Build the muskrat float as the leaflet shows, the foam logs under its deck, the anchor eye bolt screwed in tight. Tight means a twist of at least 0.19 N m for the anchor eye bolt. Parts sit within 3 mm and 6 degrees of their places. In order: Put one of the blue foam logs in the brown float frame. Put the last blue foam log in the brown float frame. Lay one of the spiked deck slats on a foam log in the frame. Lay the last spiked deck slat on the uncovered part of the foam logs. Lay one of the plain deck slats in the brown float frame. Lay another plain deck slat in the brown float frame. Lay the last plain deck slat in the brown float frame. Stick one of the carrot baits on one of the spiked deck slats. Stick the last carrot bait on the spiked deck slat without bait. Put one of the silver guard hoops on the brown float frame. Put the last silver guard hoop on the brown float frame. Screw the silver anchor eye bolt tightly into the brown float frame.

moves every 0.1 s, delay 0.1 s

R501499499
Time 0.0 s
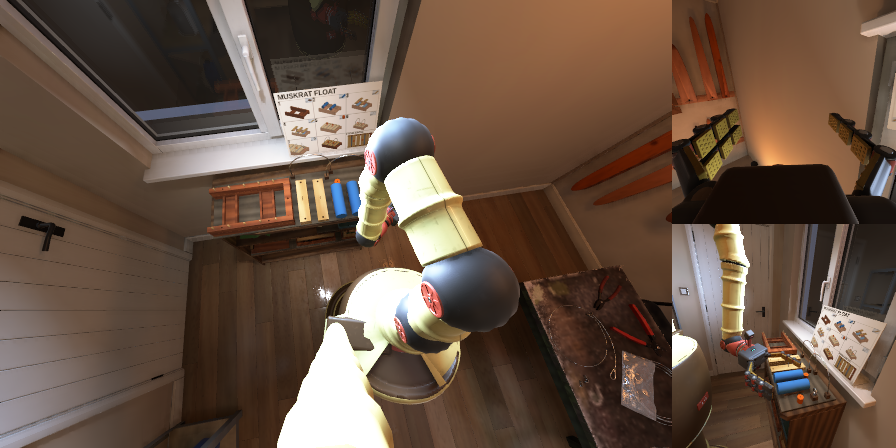C570 R575685359568507573427496569132e527577309

B501501505
B505504519
B509507537
B513511554
B516513564
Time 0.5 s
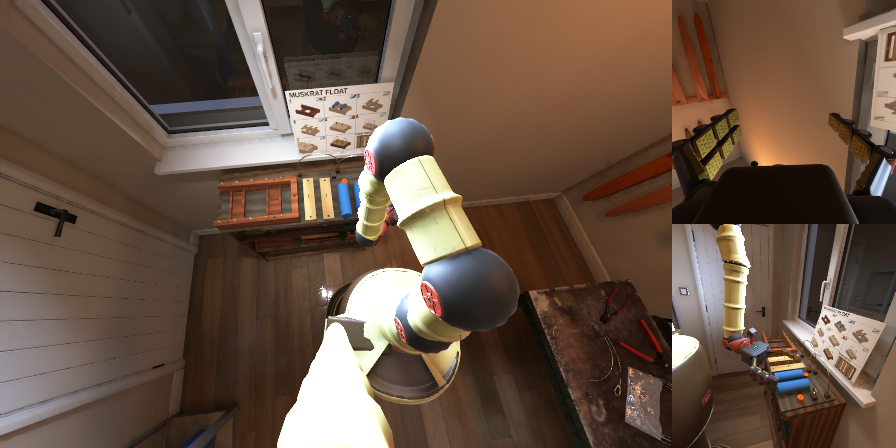C570 R574686360568507573427496569132e528577309

B517514568
B516514565
B513512555
B510508540
B505504521
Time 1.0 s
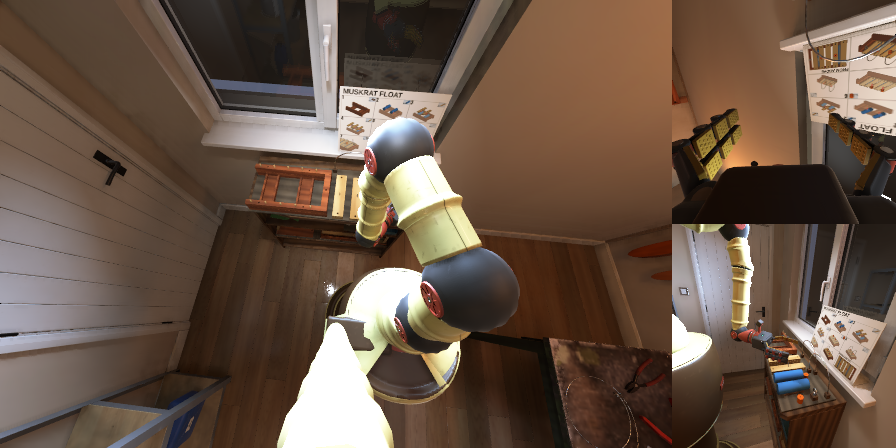C570 R575685359569507573428496569132e529577307

hold
R503498498
hold
hold
hold
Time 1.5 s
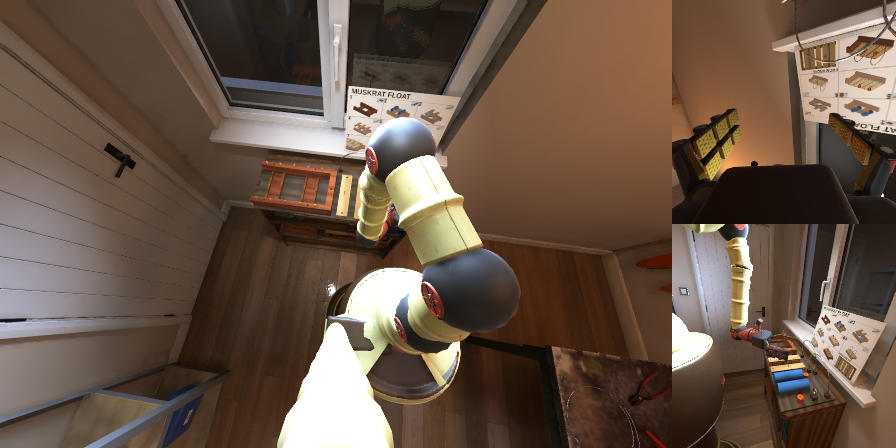C570 R575685359568507573427496569132e527577309

hold
hold
hold
R497487499504507509460
R492475499508515519460
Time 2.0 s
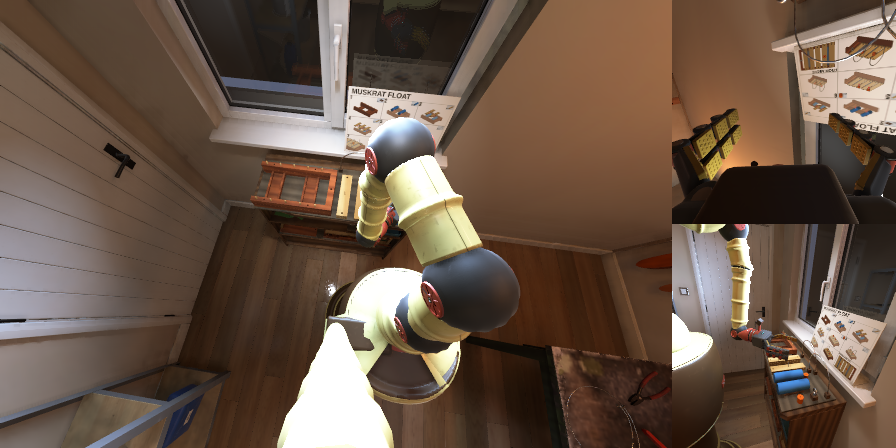C570 R575685359569507572428496569132e527577309

R488468499511519525460
R489470497511519526500
R490472499511518525460
R491473500511518526460
R492475500512517526460
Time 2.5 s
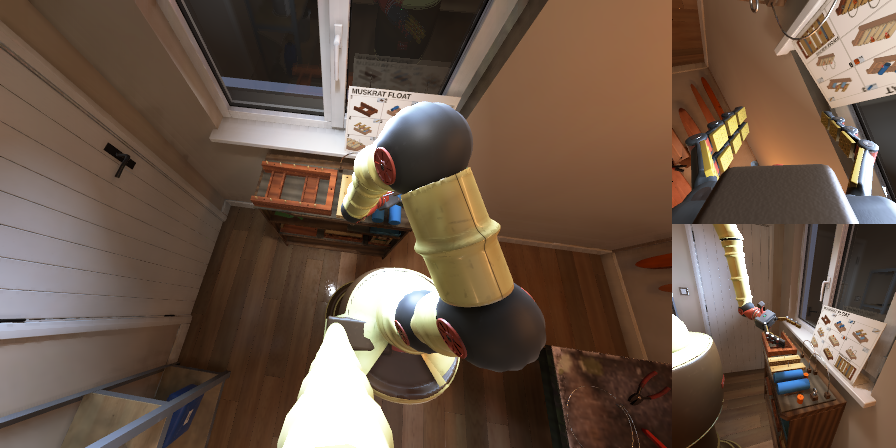C570 R570671359581527552461458582111e527556293

R492475500513517526462
R491477499513516526500
R491477499513515526500
R491478499513515526500
R492478500513515526500
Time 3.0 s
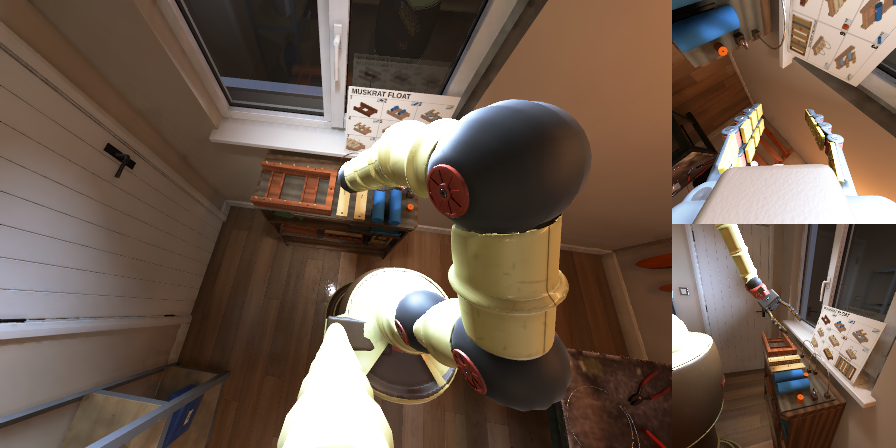C570 R565660359575553539509433573068e535541275

R492478500513515526500
R492478500514515525500
R491478499514514526500
R491478499514514526500
R491476500514514526500
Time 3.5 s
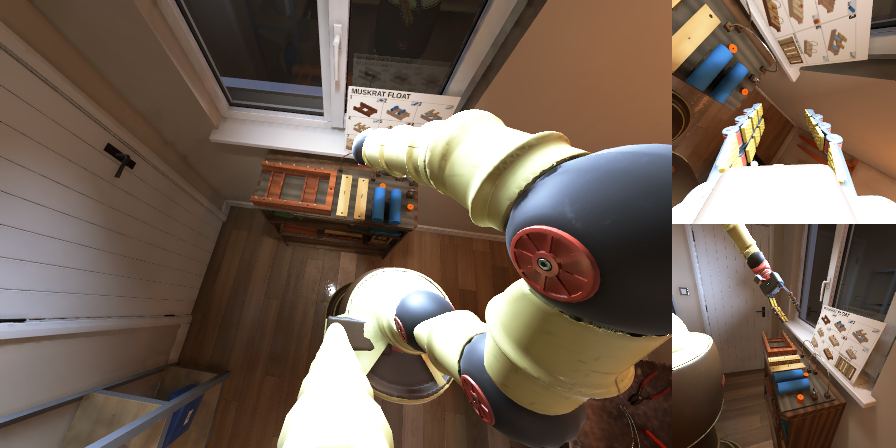C570 R560650359556574538556433548068e544533258

R492477500514514526500
R491476500514513526500
R491476500514513525500
R491475500515514525500
R491476500515514525500
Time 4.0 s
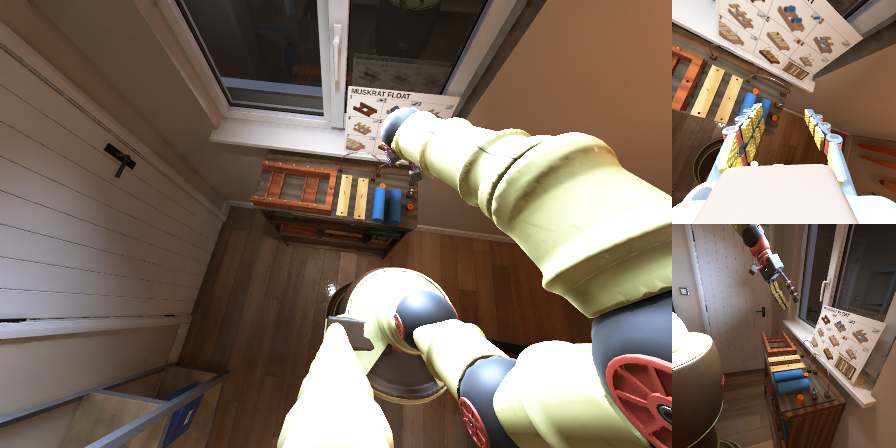C570 R555639360531582548589458515068e550530240

R491474500515513526500
R491475500514512525500
R494480500511510519500
R496486500508507513500
R498492500504504507500
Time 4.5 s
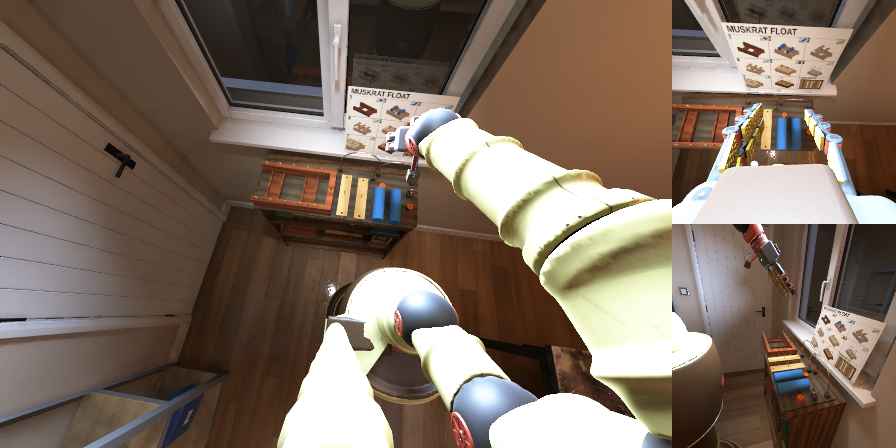C570 R550628361511577563599495489068e551531224

R500496499502502503500
hold
hold
hold
R501498498
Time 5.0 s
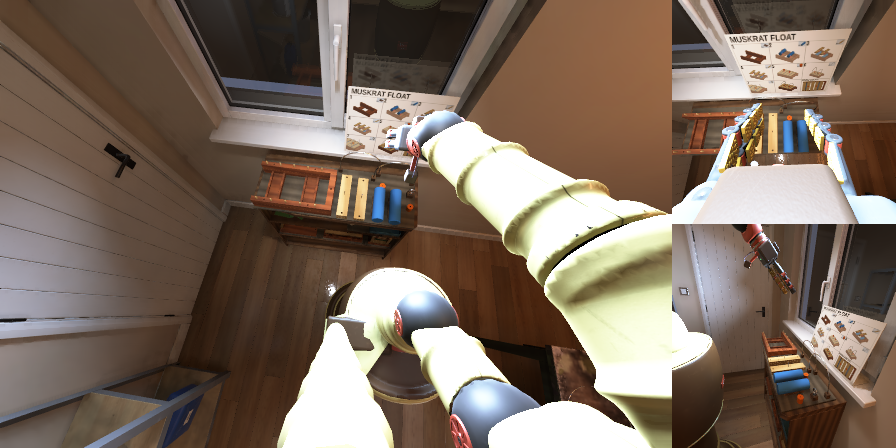C570 R550627361509576565599500486068e551531222

hold
R501498498
R502497497
hold
hold
hold
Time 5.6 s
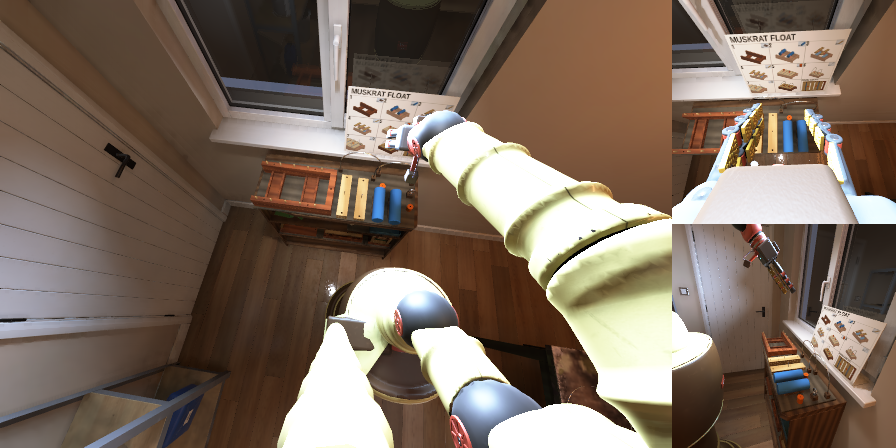C570 R550626361509576565599500486068e551531221

hold
R501499499
R501501499
R501504498e500506501
R501508498e500511500
R501512498e500515500
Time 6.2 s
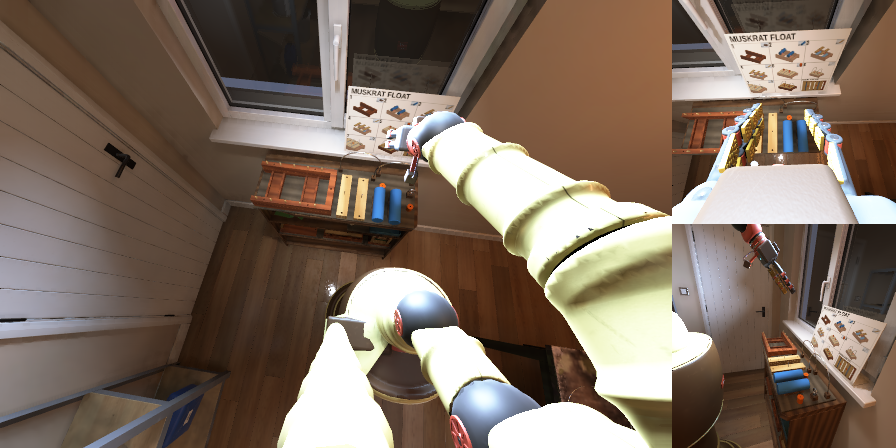C570 R550627361509576564599500486068e551531221

R501514499e500516500
R501518499e500519501
R501521498e500521501
R501524498e499522502
R502525498e499522502
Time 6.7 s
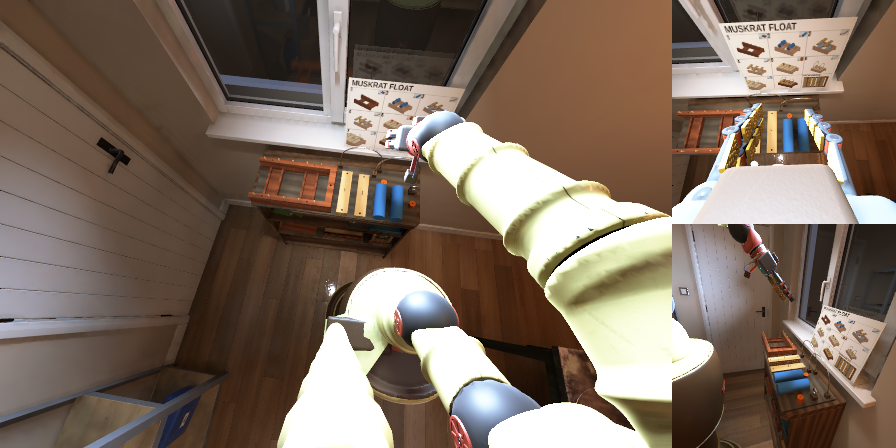C570 R550627361509576564599500486068e551532222

R502524499e499522502
R501522499e500522501
R501520499e500522500
R501520498e500522500
R501520499e500522500
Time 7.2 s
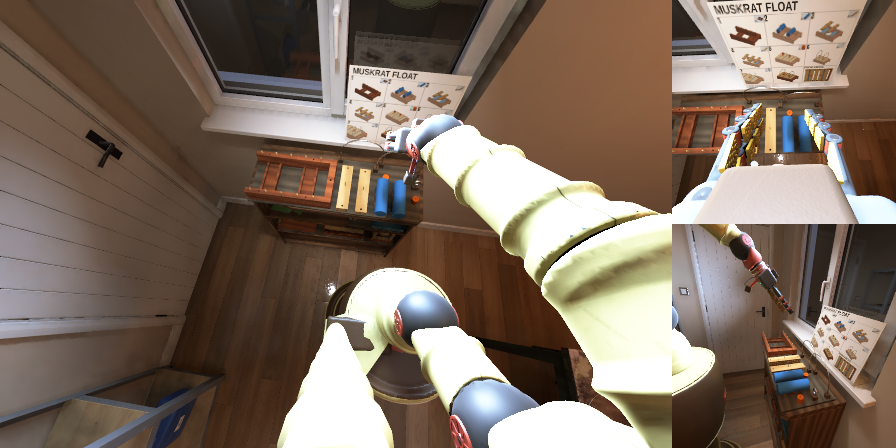C570 R550628361509576564599500486068e551531222

R501521499e500522501
R501520499e500522500
R501520499e500522500
R501520498e500522500
R501520498e500522500
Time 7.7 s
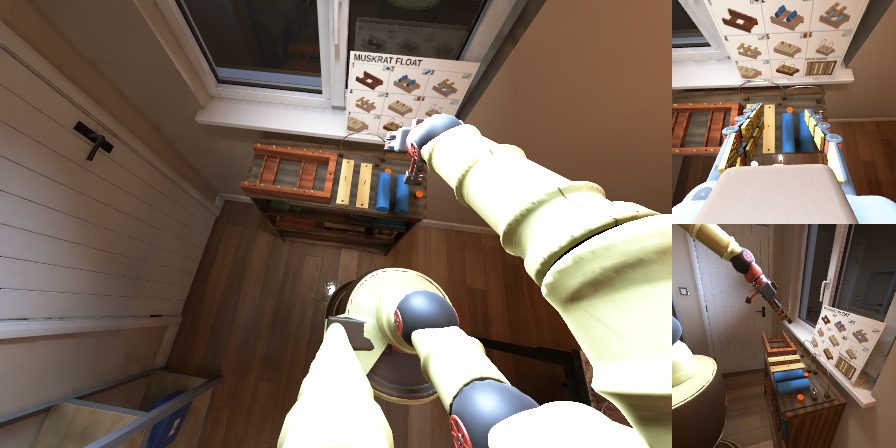C570 R550628361509576564599500486068e551532222

R501520498e500522501
R501521499e500522501
R501520499e500522501
R501520499e500522500
R501521499e500522501
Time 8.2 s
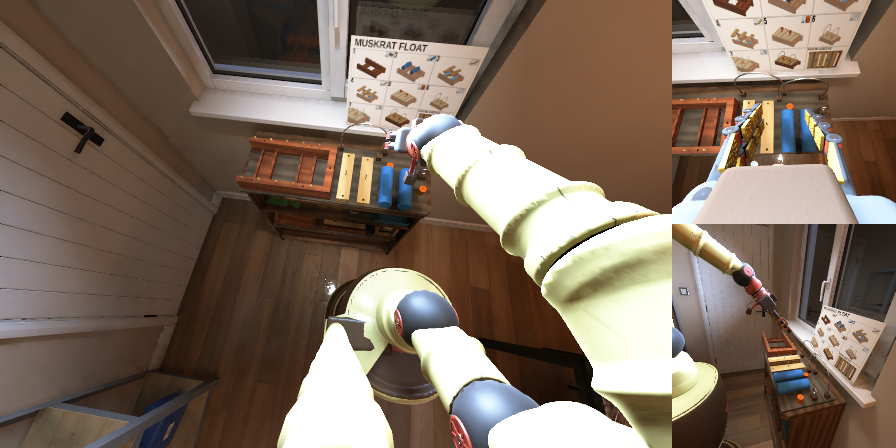C570 R550628361509576564599500486068e551532222

R501521498e500522501
R501521498e500521501
R501519499e500521501
R501520499e500521501
R501519499e500521500
